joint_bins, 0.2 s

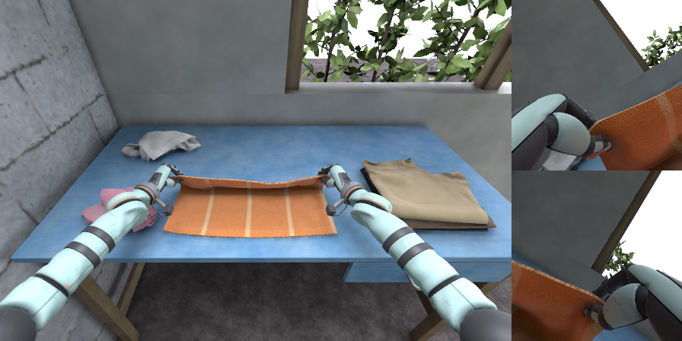R joints 44 31 -26 65 17 -10 44, 724 -202 884, 64 34 -69, 73 0 68, 0, tips 14 37 103, 17 46 105, 1 45 105. L joints 44 35 -28 64 31 -6 33, 724 233 884, 64 -34 -69, -73 -1 -68, 0, tips 13 -33 105, 18 -42 105, 2 -44 107. Torso joints 240. Base. Head 0 32. Camera 153 0 1377, 78 0 -63, 0 -100 0

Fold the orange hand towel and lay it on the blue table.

117 129 134 146 128 117 130 0 128 128 128 128 128 128 128 128 128 117 131 134 145 128 118 130 0 128 128 128 128 128 128 128 128 128 128 128 128 128 128 128
